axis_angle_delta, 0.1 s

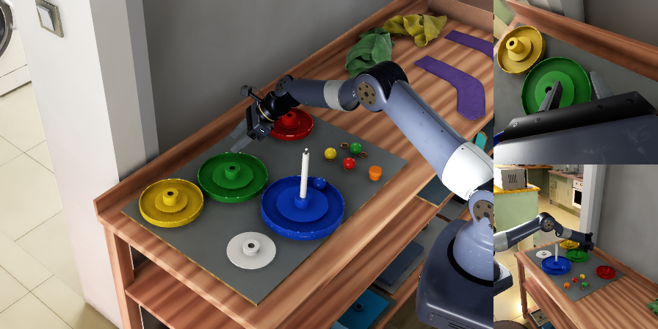R 784 -178 88, 58 33 -74, 50 -86 1, 57. Base. Camera 63 1135 1280, 35 -67 -65, -89 -46 0

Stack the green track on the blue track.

position: -1.2 3.0 0.3; rotation: 0.00 0.03 1.00 2.0
